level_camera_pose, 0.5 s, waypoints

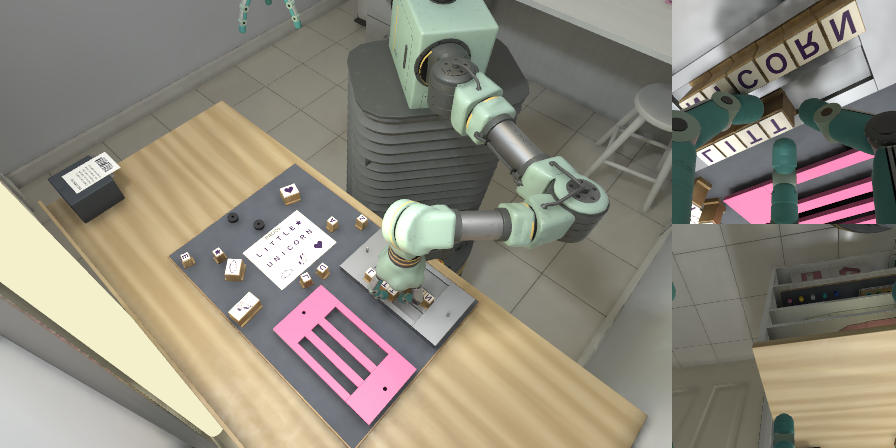R -181 646 1111, 0 100 0, 13 0 -99, 142, tips 0 -82 147, 71 41 147, -71 41 147. L 111 823 405, -2 100 2, 72 2 -70, 28, tips 0 20 146, 21 -12 146, -19 -10 147. Base. Camera 882, -1 82 57, 100 1 0
R455662528500600500513500401142t500500500i500500500m500500500 L528706351498600502572502430028t500500500i500500500m500500500 B500500500

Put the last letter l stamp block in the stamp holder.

L506699357499600501561501421026t500501500i497501500
